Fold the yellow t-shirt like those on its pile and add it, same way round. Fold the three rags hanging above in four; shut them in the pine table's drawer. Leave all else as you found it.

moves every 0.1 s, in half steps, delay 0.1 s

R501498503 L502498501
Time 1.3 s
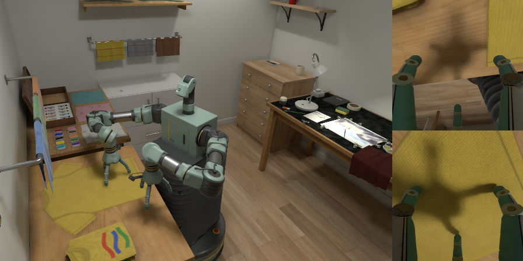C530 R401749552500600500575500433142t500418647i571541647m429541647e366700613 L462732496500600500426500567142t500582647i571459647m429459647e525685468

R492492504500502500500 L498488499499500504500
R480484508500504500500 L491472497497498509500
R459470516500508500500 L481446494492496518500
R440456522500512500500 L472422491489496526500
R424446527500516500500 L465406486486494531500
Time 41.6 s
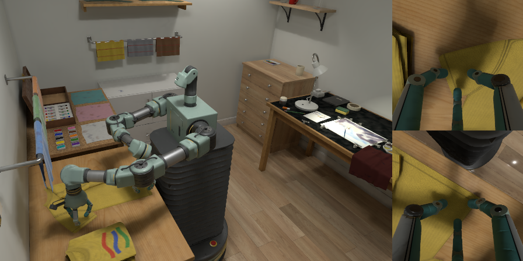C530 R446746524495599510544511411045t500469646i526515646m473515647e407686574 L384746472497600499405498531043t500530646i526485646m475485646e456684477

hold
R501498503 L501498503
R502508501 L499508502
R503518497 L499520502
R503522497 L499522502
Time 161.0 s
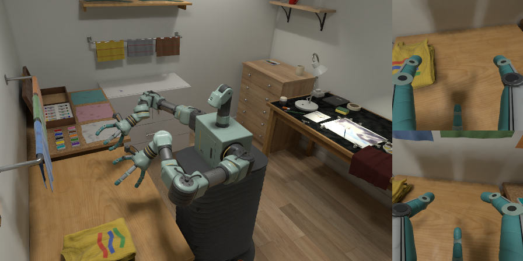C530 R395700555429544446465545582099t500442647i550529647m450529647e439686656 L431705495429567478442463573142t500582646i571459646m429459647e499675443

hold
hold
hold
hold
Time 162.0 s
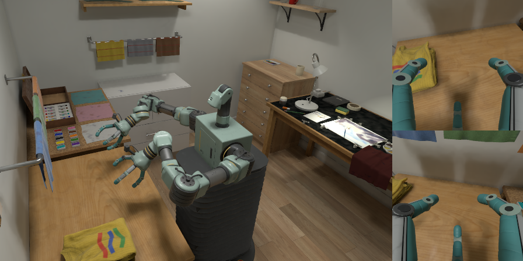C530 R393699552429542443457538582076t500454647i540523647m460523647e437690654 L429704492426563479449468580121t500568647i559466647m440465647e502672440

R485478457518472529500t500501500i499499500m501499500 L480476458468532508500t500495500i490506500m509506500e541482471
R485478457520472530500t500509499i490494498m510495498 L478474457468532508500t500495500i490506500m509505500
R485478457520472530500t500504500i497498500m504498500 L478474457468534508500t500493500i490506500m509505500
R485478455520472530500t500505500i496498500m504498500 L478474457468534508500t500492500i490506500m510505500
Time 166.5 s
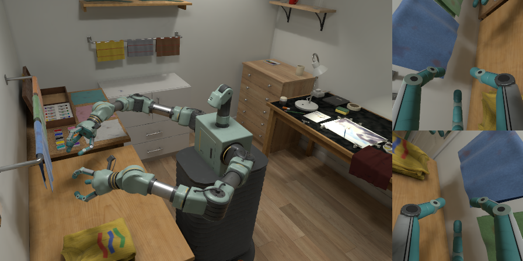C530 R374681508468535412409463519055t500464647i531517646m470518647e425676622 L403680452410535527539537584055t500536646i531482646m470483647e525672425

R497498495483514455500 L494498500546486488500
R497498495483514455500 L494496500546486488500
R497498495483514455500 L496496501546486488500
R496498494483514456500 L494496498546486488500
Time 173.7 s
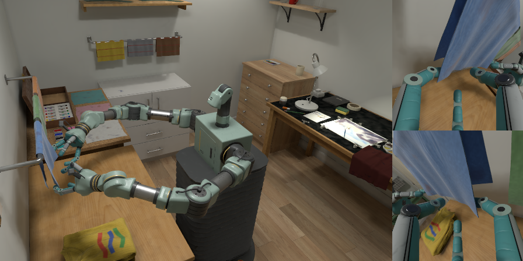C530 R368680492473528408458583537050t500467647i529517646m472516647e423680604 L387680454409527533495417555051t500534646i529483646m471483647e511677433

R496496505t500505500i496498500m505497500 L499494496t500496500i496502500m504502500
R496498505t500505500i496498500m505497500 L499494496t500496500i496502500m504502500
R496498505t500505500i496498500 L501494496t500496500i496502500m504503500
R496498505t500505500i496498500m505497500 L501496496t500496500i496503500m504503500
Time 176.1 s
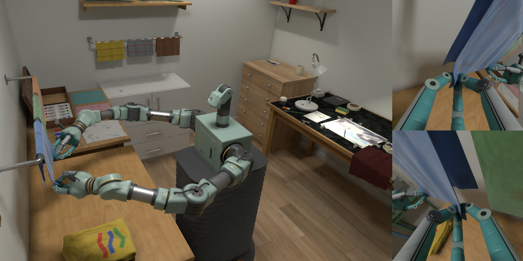C530 R363680495473528408458583537000t500495648i509506648m495504649e423681602 L385678449409527533495416555001t500507649i509493649m494497649e508678434

Lt500475482i465521471m534519471
Lt500472480i463521468m536519467
Lt500472481
hold
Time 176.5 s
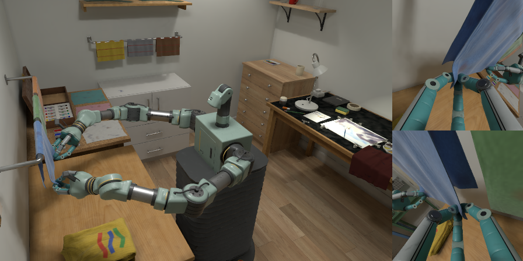C530 R363680495473528408458583537000t500496648i509506648m494504649e423681602 L385678449409527533495417555000t500507648i509495649m495498648e508678434

hold
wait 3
R507492504498502493500 L509492505505498497500
R513488506496504486500 L514488509513496494500
R522480511493508477500 L522480511522494490500
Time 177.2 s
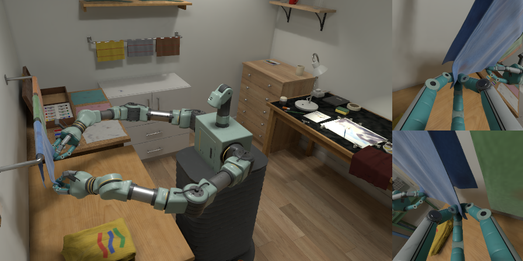C530 R363679495473528408462585536000t500496648i509506648m494504649e423680603 L386678449409527533493415552000t500507648i509495649m495498648e509677434

R529474514492510468500 L529474514530492487500
R532470517492510461500 L532470517535490484500
R534466518490510459500 L534468518539490483500
R534468518490510459500 L534470519539490483500
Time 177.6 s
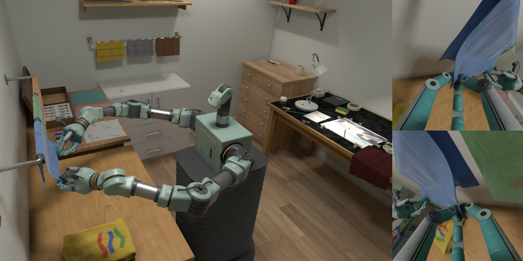C530 R367676497474528408480592534000t500496648i509506648m495504649e423677607 L390674451410528533485408537000t500507648i509495649m495498648e512673432

R534470518490512459500 L536470518539490483500e521468494
R534470519490512459500t500528480e506470521 L535470520539490483500
R536472518491512457500 L536470518540490482500t500473481
R537464521490510459500 L538470519540490482500
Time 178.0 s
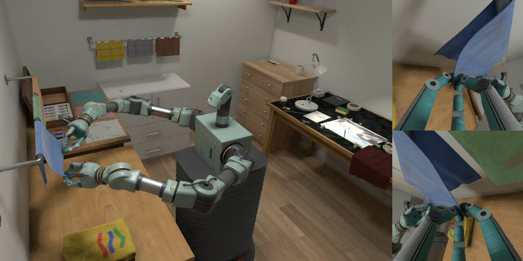C530 R372672500474530408503595530000t500499646i510504648m497508649e424672612 L395670454411529534475404515000t500507647i508495649m495498648e517668431

R538470519490510459500t500525482 L540470519538490481500
R535472520490510459500 L538474519537490483500
R534474519491512457500 L536474518537490483500
R537474521493512458500 L537474521537490483500
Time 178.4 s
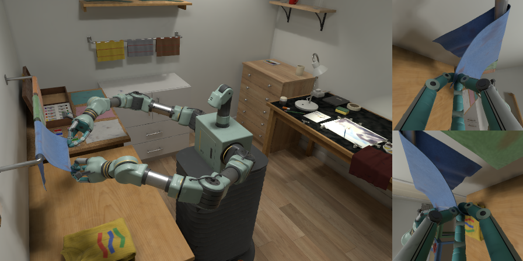C530 R378667503476531408529593523000t500499646i510504648m498508649e426668616 L401665457412531536464407491000t500507647i508495649m495498648e522663430

R539472521493512458500 L541472522538488481500
R546466526495512458500 L547470524537488478500
R549464529497514459500 L551464525535486476500
R553458530501514458500 L554462528533486475500
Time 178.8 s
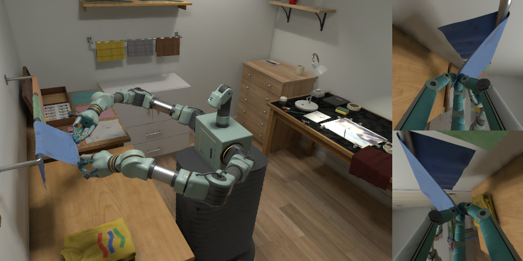C530 R384663506477533408548586519000t500499646i510504648m498508649e428663621 L407662460413533537456414473000t500507647i508495649m495498648e527658429

R555458533501514458500 L556460529532486473500
R556458533501514458500 L557460531532486473500m535519468
R558462534501514458500 L557462531532486473500
R556466533503514459500 L559466532532486473500
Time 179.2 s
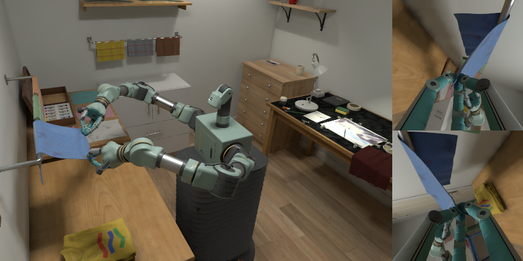C530 R392657511478538410567572515000t500499646i510504648m498508649e431656626 L415656465415539536447428455000t500507647i507495648m495499648e533650430

R558470534503514459500 L559472532532486475500
R558476534503514459500 L561478533532486473500
R560482536503514459500 L560484535530486472500
R564488542506512462500 L565490538526486473500
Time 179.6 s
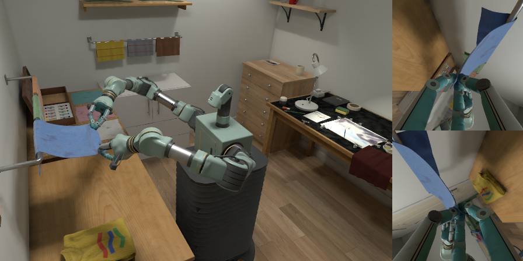C530 R401653516481544412583555510000t500499646i510504648m498508649e435651630 L424653470419544537442445440000t500507647i507494648m495499648e539644431

R567492545511512466500 L568494543520488471500
R570496550513512466500 L572496549516488470500e538458519
R571498553514512469500 L572500551516488470500e535458522
R570502555514512469500e530474535 L570504555514488469500
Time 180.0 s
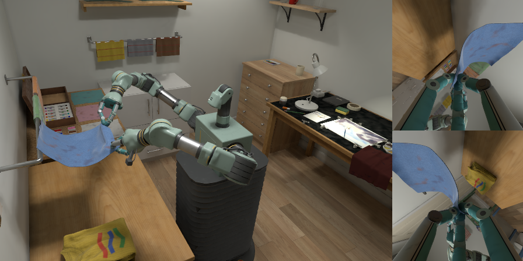C530 R412653523484552416592538507000t500499646i510504648m498508649e439648636 L435652477424553537439462430000t500507647i507494648m495499648e545638434

R569504554516512471500 L567508554514488471500
R558504547513510475500 L558510547513490475500
R547506537511508480500 L547508537509492480500
R530504525506506487500 L530506523
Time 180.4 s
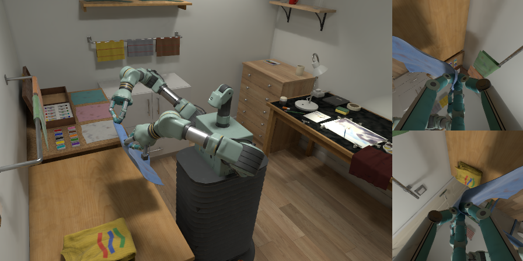C530 R422654531488560421597524503000t500499646i510504648m498508649e444644641 L445654485430561537439476424000t500507647i507494648m495499648e550633436

L517502512503498492500
L507500504
hold
hold
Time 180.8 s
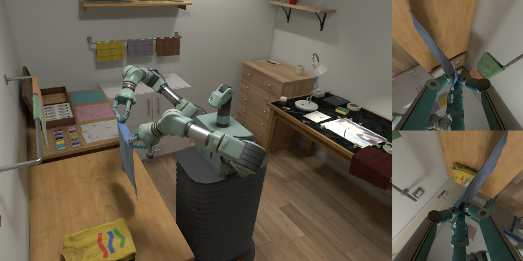C530 R423655532488562422598521502000t500499646i510504648m498508649e444644642 L446655486431563537439479423000t500507647i506494649m495498648e551632437

hold
hold
hold
hold
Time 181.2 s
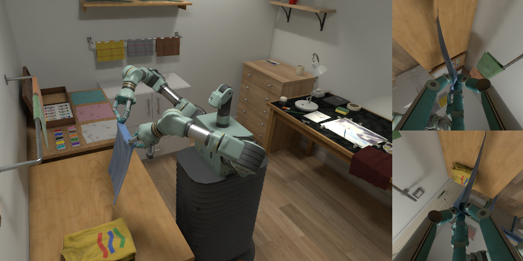C530 R423655532488562422598522502000t500499646i510504648m498508648e444644642 L446655486431563537439479424000t500507647i506494649m495498648e551632437

hold
hold
hold
hold
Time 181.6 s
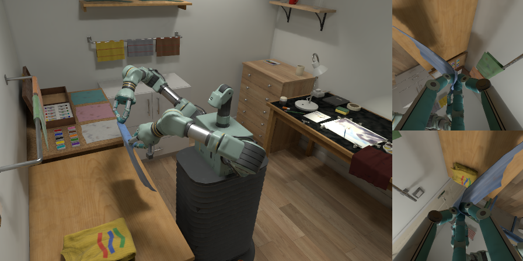C530 R423655532488562422598522502000t500499646i510504648m498508648e444644642 L446655486431563537439479424000t500507647i506494649m495498648e551632437

hold
hold
hold
hold
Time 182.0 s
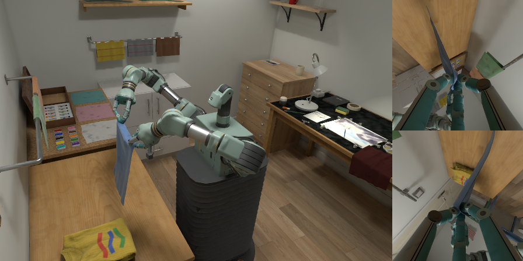C530 R423655532488562422598522502000t500499646i510504648m498508648e444644642 L446655486431563537439479424000t500507647i506494649m495498648e551632437

hold
hold
hold
hold
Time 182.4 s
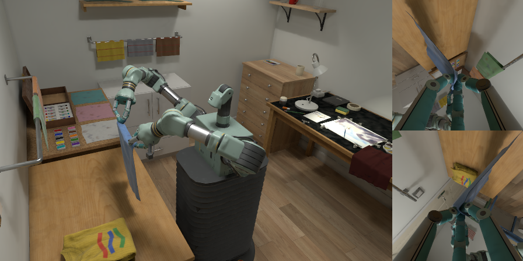C530 R423655532488562422598522502000t500499646i510504648m498508648e444644642 L446655486431563537439479424000t500507647i506494649m495498648e551632437

hold
hold
hold
hold
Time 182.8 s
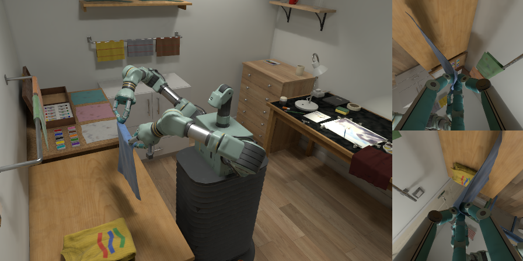C530 R423655532488562422598522502000t500499646i510504648m498508648e444644642 L446655486431563537439479424000t500507647i506494649m495498648e551632437

hold
hold
hold
hold
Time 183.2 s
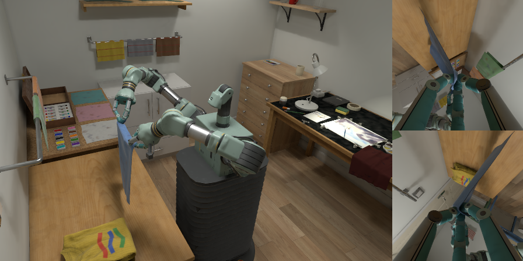C530 R423655532488562422598522502000t500499646i510504648m498508648e444644642 L446655486431563537439479424000t500507647i506494649m495498648e551632437

hold
hold
hold
hold
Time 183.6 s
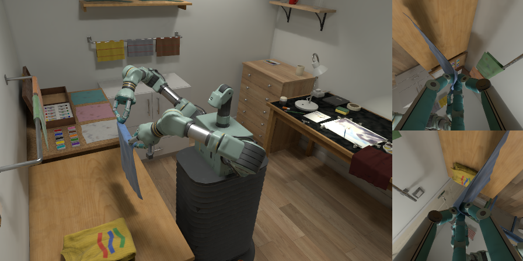C530 R423655532488562422598522502000t500499646i510504648m498508648e444644642 L446655486431563537439479424000t500507647i506494649m495498648e551632437

hold
hold
hold
hold
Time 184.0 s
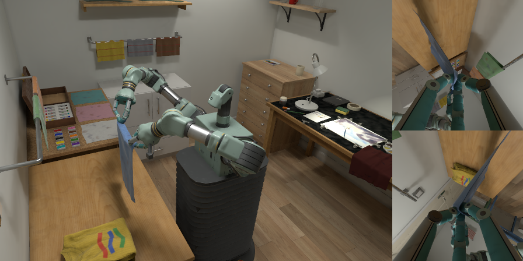C530 R423655532488562422598522502000t500499646i510504648m498508648e444644642 L446655486431563537439479424000t500507647i506494649m495498648e551632437

hold
hold
hold
hold
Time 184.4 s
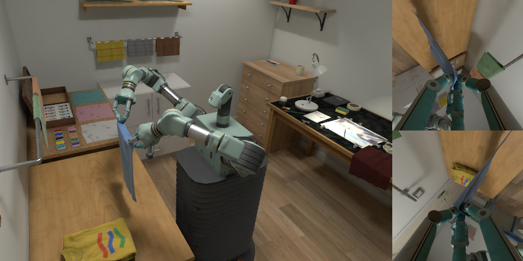C530 R423655532488562422598522502000t500499646i510504648m498508648e444644642 L446655486431563537439479424000t500507647i506494649m495498648e551632437

hold
hold
hold
hold
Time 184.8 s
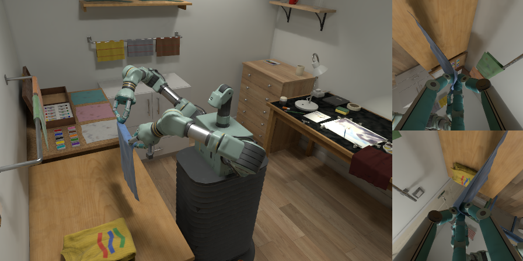C530 R423655532488562422598522502000t500499646i510504648m498508648e444644642 L446655486431563537439479424000t500507647i506494649m495498648e551632437

hold
hold
hold
hold
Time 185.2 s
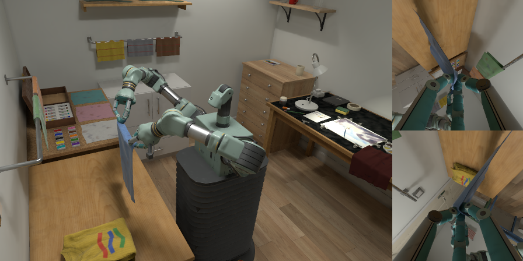C530 R423655532488562422598522502000t500499646i510504648m498508648e444644642 L446655486431563537439479424000t500507647i506494649m495498648e551632437

hold
hold
hold
hold
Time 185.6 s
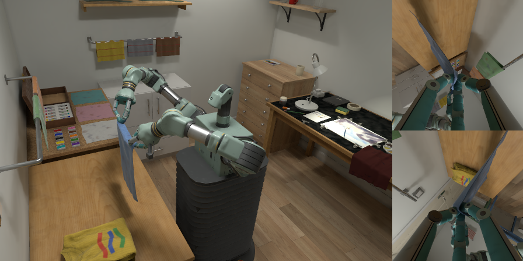C530 R423655532488562422598522502000t500499646i510504648m498508648e444644642 L446655486431563537439479424000t500507647i506494649m495498648e551632437

hold
hold
hold
hold
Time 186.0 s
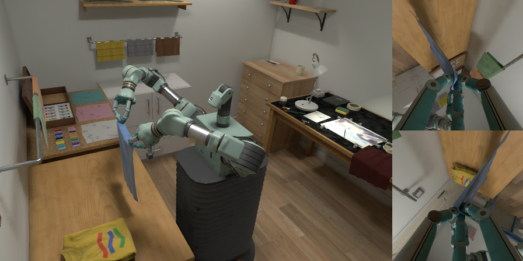C530 R423655532488562422598522502000t500499646i510504648m498508648e444644642 L446655486431563537439479424000t500507647i506494649m495498648e551632437

hold
hold
hold
hold
